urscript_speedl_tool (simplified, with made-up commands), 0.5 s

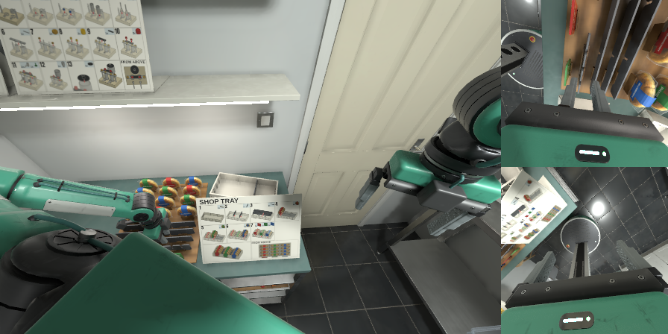R 273 283 173, 0 100 0, 90 0 -44, 110. L -341 669 308, 1 100 0, -8 0 100, 26. Base. Head 26 43. Camera 808, 0 68 73, 100 0 0

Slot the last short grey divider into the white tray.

right: speedl(in_tool([0.001, 0.000, 0.000, 0.00, 0.00, 0.00]), a=5)
right: rq_move(0)
left: speedl(in_tool([0.004, -0.006, 0.033, 0.00, 0.00, 0.01]), a=5)
left: rq_move(195)
set_base([0.000, 0.000, 0.000])
set_head([0.00, 0.00])
